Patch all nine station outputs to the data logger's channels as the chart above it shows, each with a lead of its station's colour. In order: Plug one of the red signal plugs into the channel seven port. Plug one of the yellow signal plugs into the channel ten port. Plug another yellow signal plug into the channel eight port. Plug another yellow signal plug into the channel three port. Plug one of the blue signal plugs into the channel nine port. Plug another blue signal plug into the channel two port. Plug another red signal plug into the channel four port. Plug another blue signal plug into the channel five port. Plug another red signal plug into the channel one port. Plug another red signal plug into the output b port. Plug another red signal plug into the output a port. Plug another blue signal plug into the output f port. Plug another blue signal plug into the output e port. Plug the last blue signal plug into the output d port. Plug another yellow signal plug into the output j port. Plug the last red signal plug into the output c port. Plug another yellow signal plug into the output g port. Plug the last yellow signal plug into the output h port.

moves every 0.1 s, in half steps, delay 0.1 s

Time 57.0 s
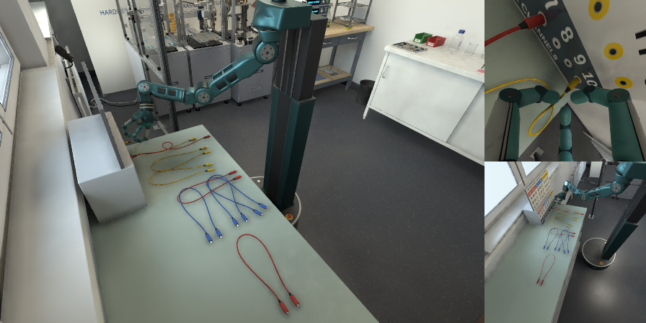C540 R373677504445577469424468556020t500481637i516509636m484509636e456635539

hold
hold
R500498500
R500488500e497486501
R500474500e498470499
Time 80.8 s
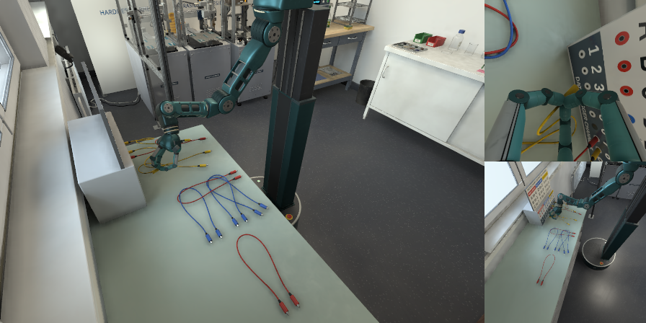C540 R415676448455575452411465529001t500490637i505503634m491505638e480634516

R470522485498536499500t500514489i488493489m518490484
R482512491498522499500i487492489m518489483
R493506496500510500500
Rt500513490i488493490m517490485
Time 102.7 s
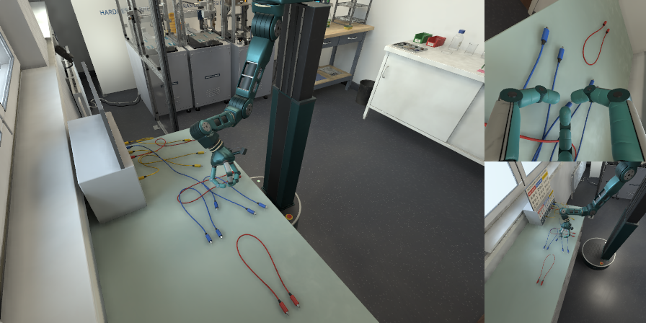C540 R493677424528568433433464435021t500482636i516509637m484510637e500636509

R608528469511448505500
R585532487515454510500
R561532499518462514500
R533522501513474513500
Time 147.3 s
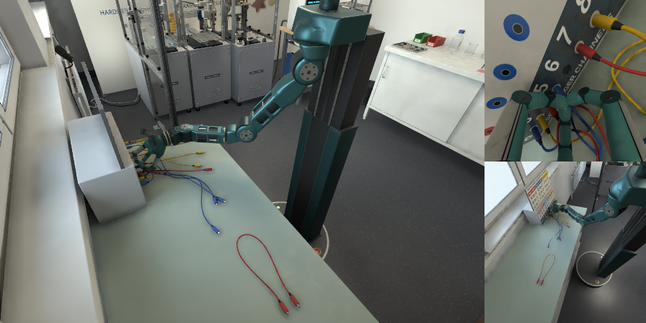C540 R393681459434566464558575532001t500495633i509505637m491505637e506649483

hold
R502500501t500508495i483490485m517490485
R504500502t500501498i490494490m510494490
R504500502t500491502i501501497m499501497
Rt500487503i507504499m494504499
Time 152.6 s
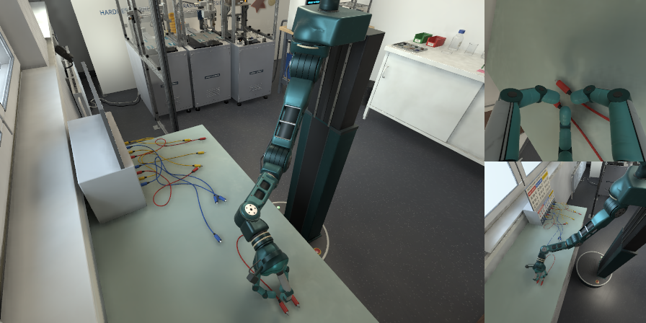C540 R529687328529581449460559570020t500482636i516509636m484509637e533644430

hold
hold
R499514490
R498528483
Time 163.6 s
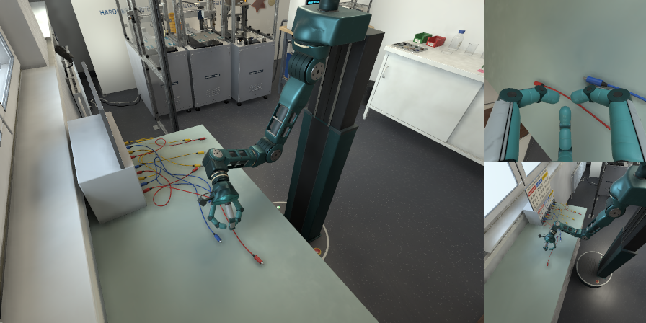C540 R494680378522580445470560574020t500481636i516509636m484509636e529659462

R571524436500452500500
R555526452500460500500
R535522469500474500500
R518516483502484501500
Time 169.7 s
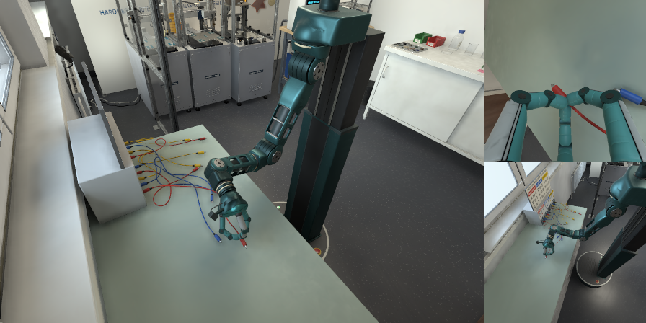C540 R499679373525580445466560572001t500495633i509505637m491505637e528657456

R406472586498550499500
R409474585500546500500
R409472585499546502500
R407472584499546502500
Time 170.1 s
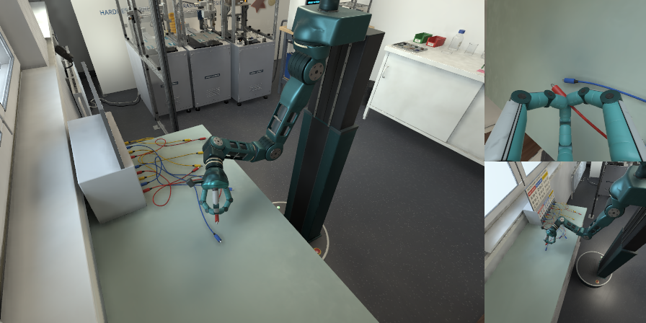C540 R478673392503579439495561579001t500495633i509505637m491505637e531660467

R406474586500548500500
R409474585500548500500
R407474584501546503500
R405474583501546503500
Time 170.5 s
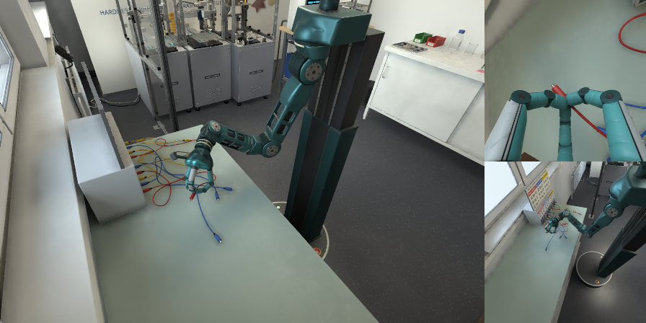C540 R457667411481578441523562575001t500495633i509505637m491505637e530661473

R404476580499548502500
R401476578499550502500
R399480569499550502500
R400486560499548502500
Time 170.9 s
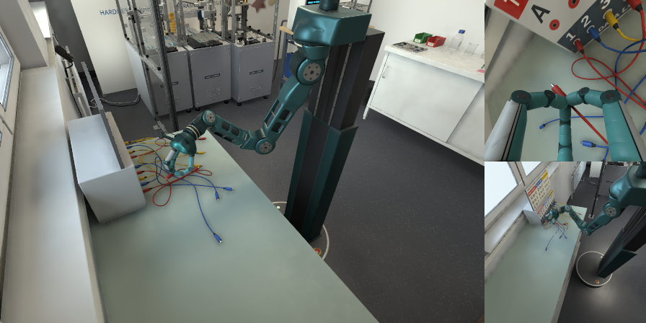C540 R435661429461577451548563561001t500495633i509505637m491505637e524659476

R410494540499544502500
R422502522499538502500
R444508506499528502500
R466510495499518502500
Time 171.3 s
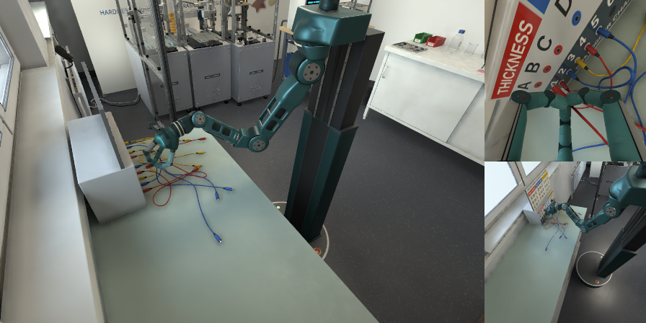C540 R416660438447577464564564542001t500495633i509505637m491505637e517656476

R484508491
R496504495502502501500
hold
hold
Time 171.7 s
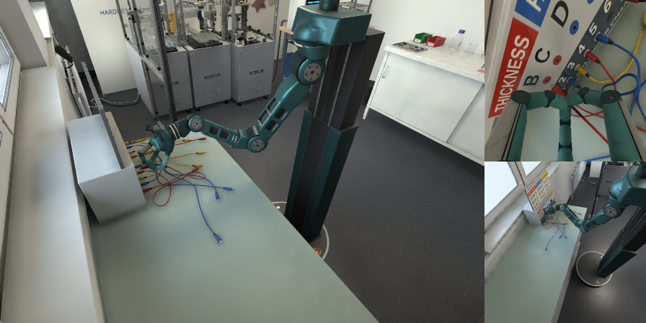C540 R412662437445576467566565539001t500495633i509505637m491505637e516655474

hold
R497500496
R494500494500498500500
R489498494500496500500
R488498496500494500500
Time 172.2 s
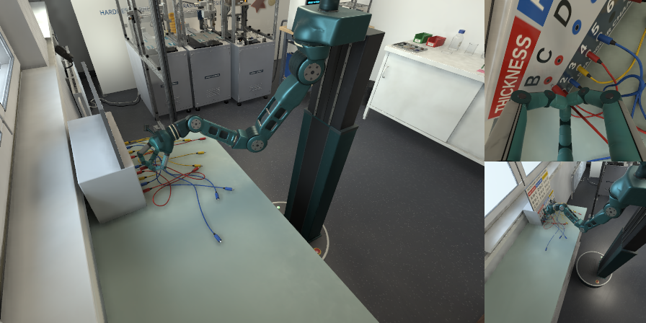C540 R411662436445576466565565540001t500495633i509505637m491505637e515654474

R490500497
R491500495
R492500493
R492500493
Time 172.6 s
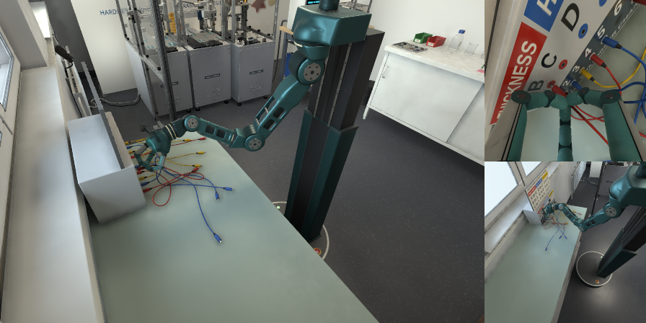C540 R409662435446576465565564541001t500495633i509505637m491505637e513653473

R490498493
R489498492
R487500491
R485500490
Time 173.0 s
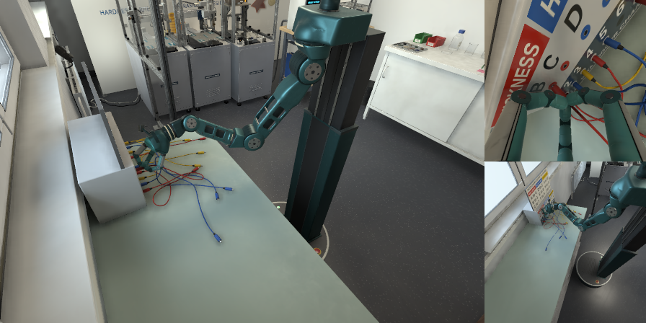C540 R408662435446577465565564541001t500495633i509505637m491505637e512652473

R483498489
R483498486
R483500489
hold
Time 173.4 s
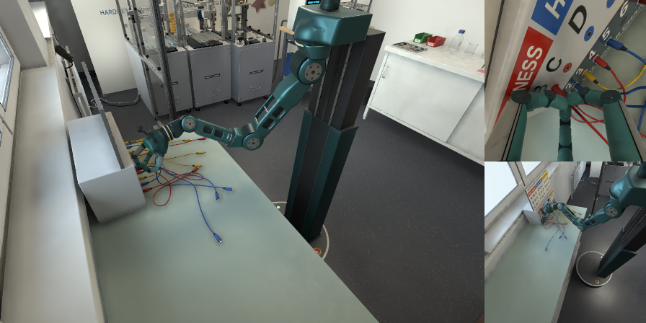C540 R407662434446577465565564541001t500495632i509505637m491505637e510651472

R490500493
R494500494
R497500496
R501500498
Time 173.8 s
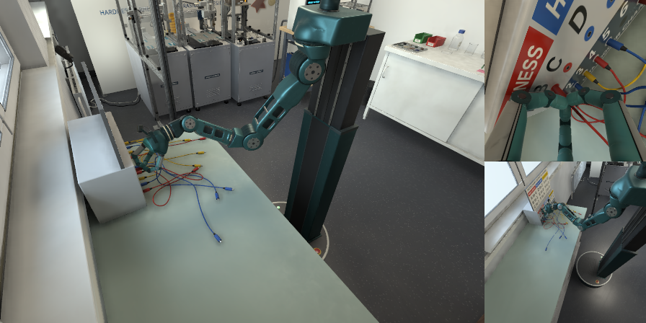C540 R407662434446577465565564541001t500495632i509505637m491505637e511651473

R500500500
R500500500
hold
R500500500
Rt500508495i482490484
R502500501t500504497i487492488m513493488
R505500503t500495501i497498495m503498495
Rt500488504i505503499m495503499
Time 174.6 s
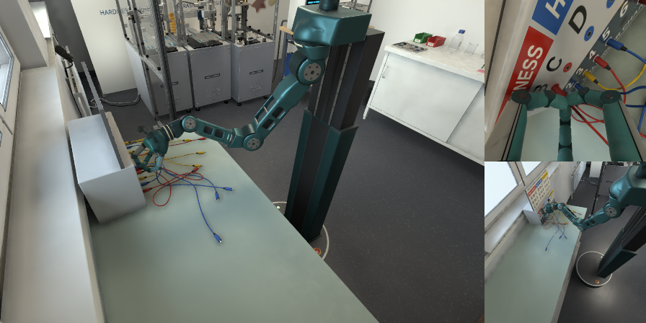C540 R407661434446576465564565541001t500495633i509505637m491505637e511652473

Rt500487504i507504499m493504499
Ri508505501m492505501
Ri505503501m496503501
Rt500499500i501501501
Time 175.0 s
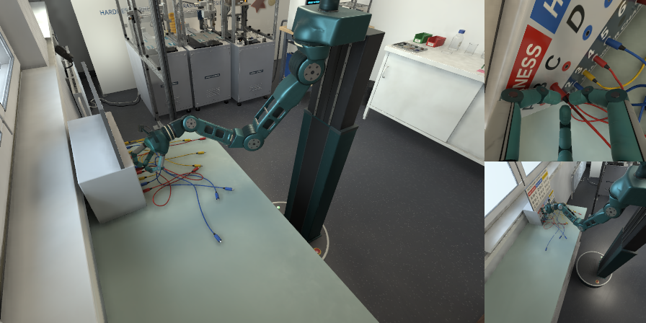C540 R408661435446576465564565541018t500482637i515508636m485508636e512652473

R504500502
R511494506
R518484509
R521476511
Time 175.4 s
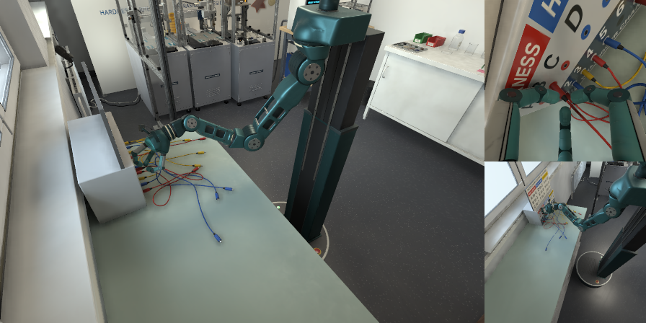C540 R409661435446576465564565541021t500481637i516509637m484509637e512653473

R514482508
hold
hold
hold
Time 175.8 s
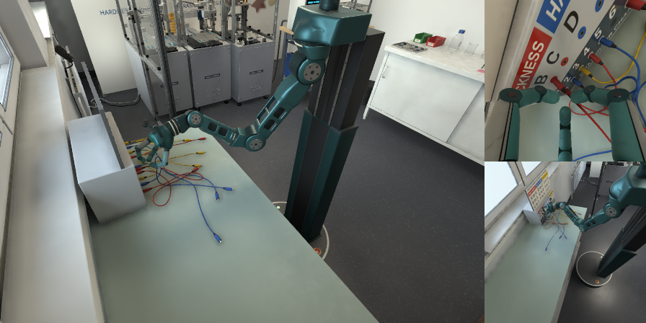C540 R412658437446576465564565541021t500481637i516509637m484509637e514653474

hold
R500496500
R500482500e500484500
R500466500e500466500
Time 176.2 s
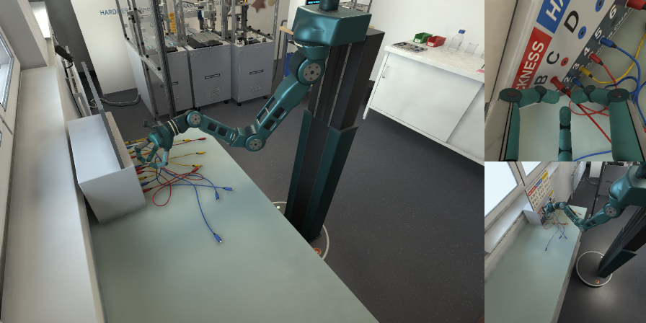C540 R412657437446576465564565541021t500481637i516509637m484509637e513653474

R500456500e500458500
R502456501e498458499
R500460500e500460500
R500472500e502466501
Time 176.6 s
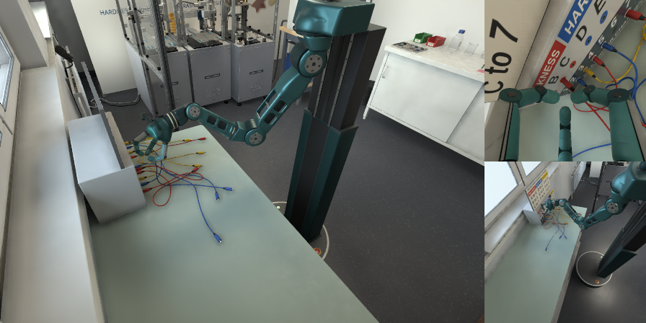C540 R412649437446576465564565541021t500481637i516509637m484509637e513645474

R500490500
hold
hold
hold
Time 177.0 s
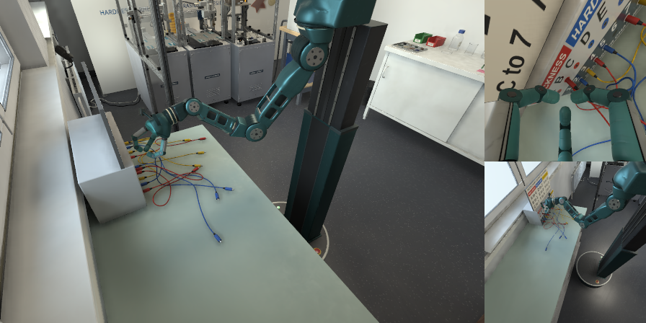C540 R412645437446576465564565541021t500481637i516509637m484509637e514641474

hold
R514502508514488508500
R528506515530476516500
R540512519543464525500
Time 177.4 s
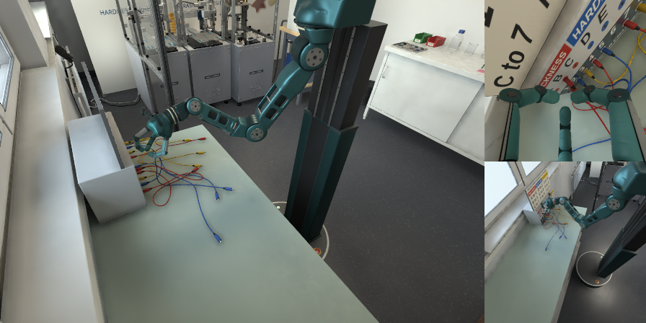C540 R414646438445577468559564550021t500481637i516509637m484509637e514641474

R545516522552454530500
R541518520556446535500
R533518518559444538500
R526520514557444542500
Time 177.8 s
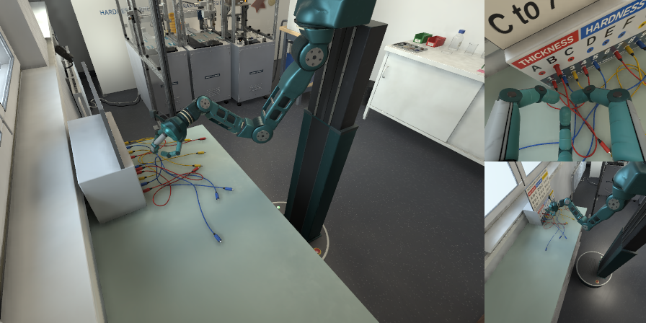C540 R423649443436573476520546587021t500481637i516509637m484509637e521645477

R520520513554444543500
R514518512554444543500
R511518508553442545500
R510520507551442545500
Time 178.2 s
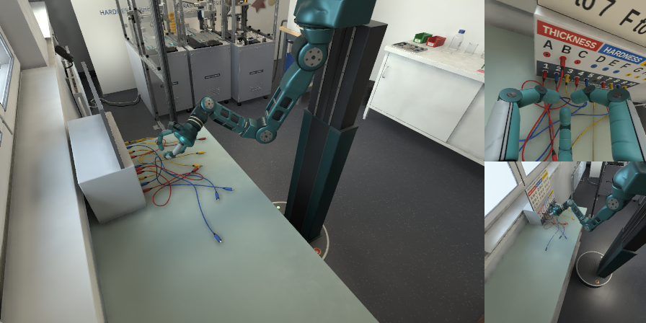C540 R427653445424559474471504596021t500481637i516509637m484509637e525647480

R508520507551442545500
R505518507549442544500
R506518506549440544500
R506518506550438543500
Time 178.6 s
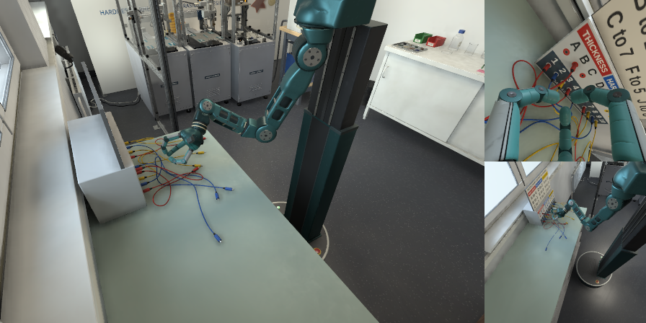C540 R429657446421544458440456567021t500481637i516509637m484509637e526647482

R507516504551436541500
R504514505549436540500
R506514506548436537500
R506510506549434535500
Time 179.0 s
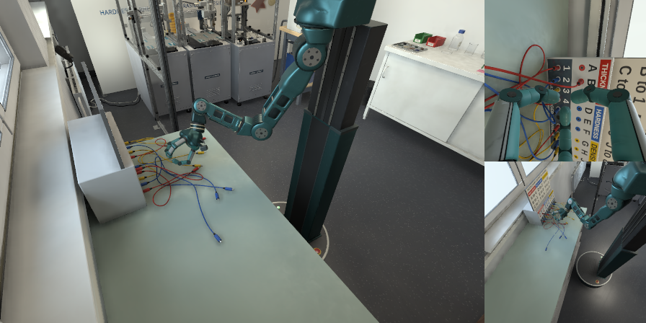C540 R430661447433540437441420512021t500481637i516509637m484509637e522646483

R506508506548434533500
R507506508549432531500
R506504510551430528500
R505502512551430523500
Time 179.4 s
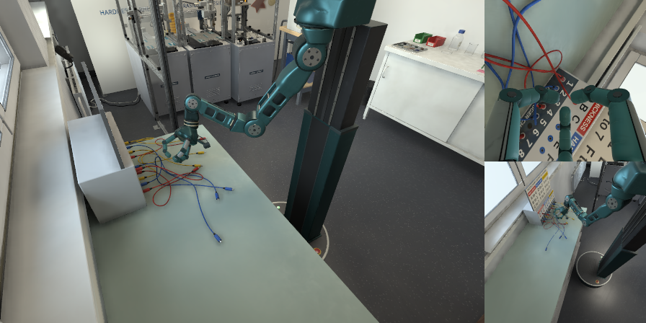C540 R433663449458552426471415456021t500481637i516509637m484509637e514642483

R507500513553430520500
R509498514552430517500
R509496514552430512500
R508496511555428507500
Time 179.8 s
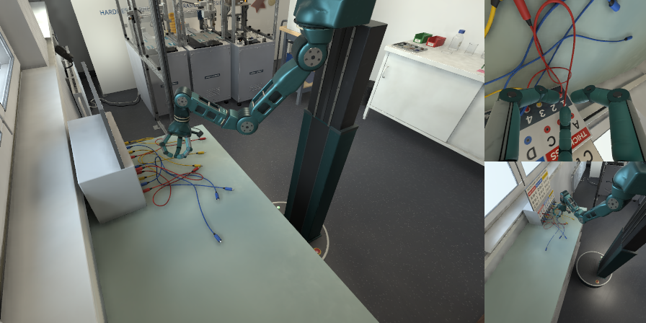C540 R435664452488577437516439423021t500481637i516509637m484509637e506636479

R509498509555428503500
R511504508554430497500
R515512506552430492500
R517526502552428487500
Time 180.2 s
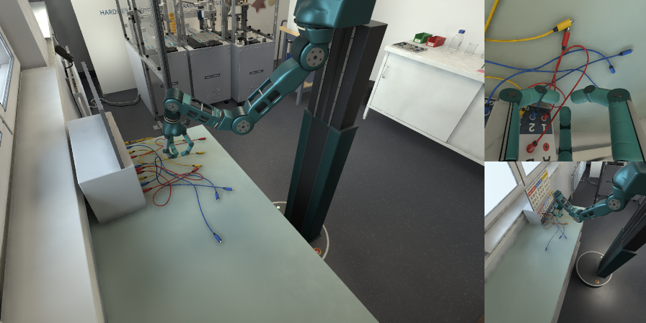C540 R438664456513596474559471425021t500481637i516509637m484509637e500631471

R518540501551430482500
R520556504546432475500
R522566510540438472500
R522566514532448474500
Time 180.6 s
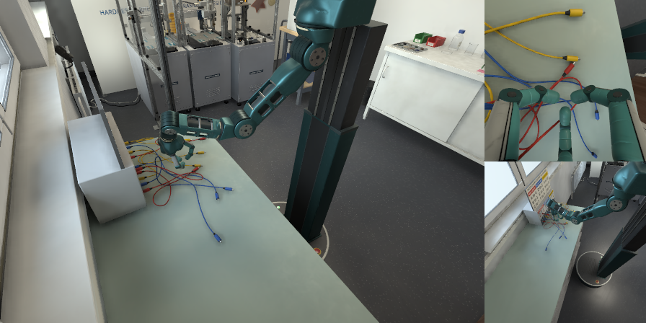C540 R443674458531593521588480457021t500481637i516509637m484509637e501629461

R519558515523460478500
R513542514516474483500
R509528509510484490500
R504514505505492496500
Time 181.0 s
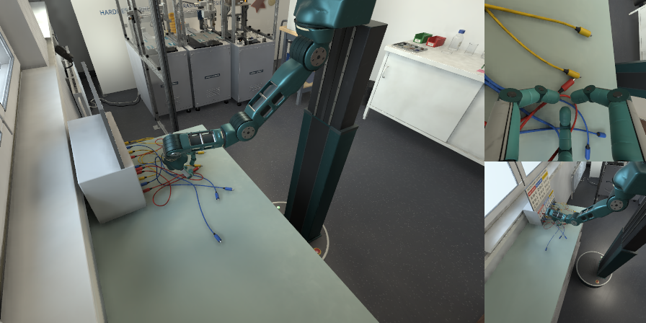C540 R446685462536581545593471478021t500481637i516509637m484509637e502629458

hold
hold
hold
R505516512499504502500
R509530521499510502500
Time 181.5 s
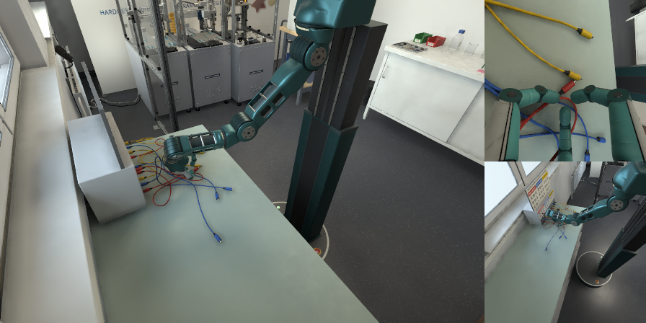C540 R447686462536580547593470479021t500481637i516509637m484509637e503629457

R509532521
R508526515499504502500t500503500i497498500m502499500
R507518508t500505500i495497500m504498500
R504516505t500505500
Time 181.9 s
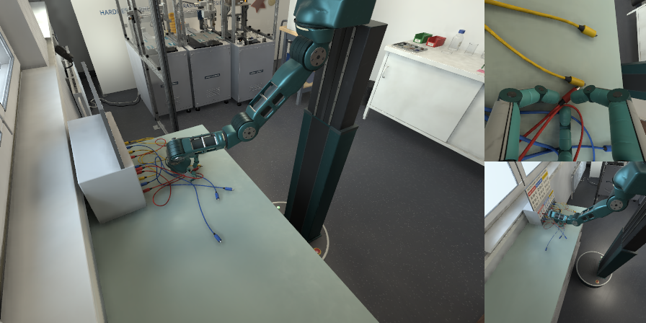C540 R448692466537581545592471475019t500482636i515509637m485509635e504631460

Rt500504500i495497499m503499501
Rt500504500i499500499m502499501
R502506505t500504500m502499502
R502500505t500499500m502499502
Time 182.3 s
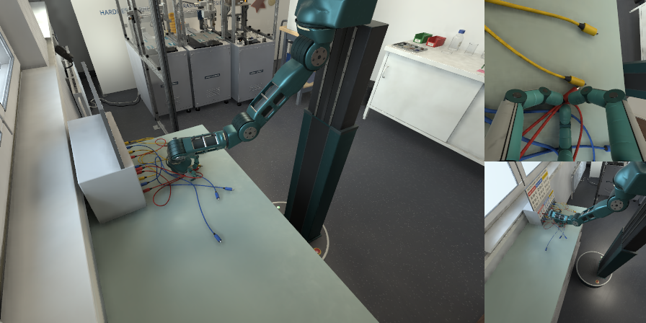C540 R449692465537582544593472475010t500487637i512507637m488507635e504631460

R502494505m503498501
R501492503m504498500
R497492496m505497500
R496492491
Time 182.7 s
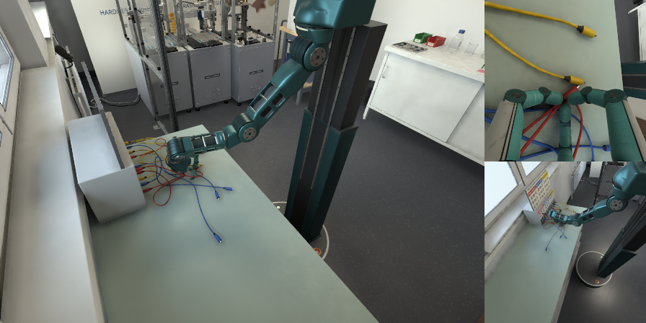C540 R448691466537582544592471475010t500486637i512507636m490506637e504631460

R493486492m505497499
R495482493m506497498
R497480494m506496498
R497480496m506496498
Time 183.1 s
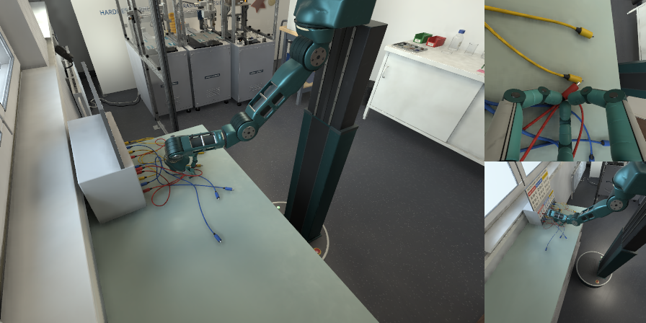C540 R447688465537581545592471474008t500485637i512507636m492504638e503630459

R499486497t500504497i497498498m506497495
Rt500509494i490494493m511494489
R500500500t500511493i488493492m513493487
hold
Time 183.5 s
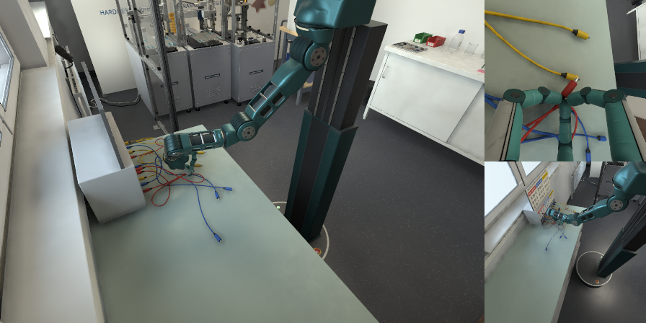C540 R447686464537581544592471475004t500486637i509505634m495503638e503630459

Rt500510494
hold
R500504500m514492488
R500514500499500497500
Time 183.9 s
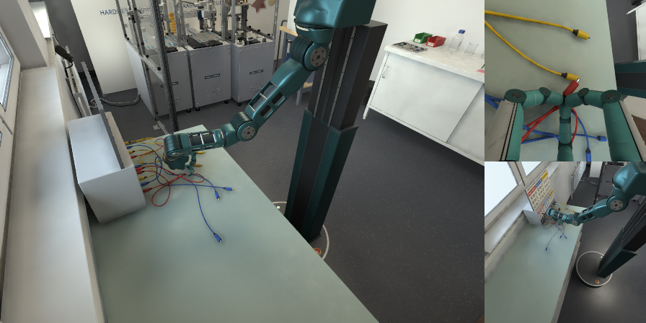C540 R447686464537581545592471475002t500487637i508505634m495503638e503630459

R500522500
R499526502
R499522502m513493488
R500512500t500505496i497498497m505497492
